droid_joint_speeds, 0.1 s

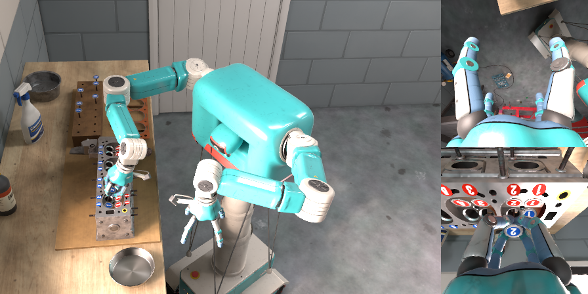R joints 88 34 -76 90 70 -92 61, 531 -115 162, 33 -19 -93, 93 24 28, 6, tips 0 -10 122, 5 0 121, 0 9 122, -12 0 122. L joints 99 68 -74 96 -70 98 -39, 460 277 311, 0 0 -100, 0 -100 0, 126, tips 0 73 123, 73 0 123, 0 -73 123, -73 0 123. Torso joints 490. Base. Camera 1070 911 1441, -52 -52 -68, -75 66 8

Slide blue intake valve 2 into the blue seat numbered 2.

[-0.01, -0.01, -0.01, -0.02, -0.01, 0.01, -0.01, 0.90, 0.000, -0.038, 0.001, 0.056, 0.000, 0.001, 0.000, 0.042, 0.001, -0.034, 0.000, 0.001, 0.00, 0.00, 0.00, 0.00, 0.00, 0.00, 0.00, 0.00, 0.000, 0.000, 0.000, 0.000, 0.000, 0.000, 0.000, 0.000, 0.000, 0.000, 0.000, 0.000, 0.000, 0.000, 0.000, 0.00]
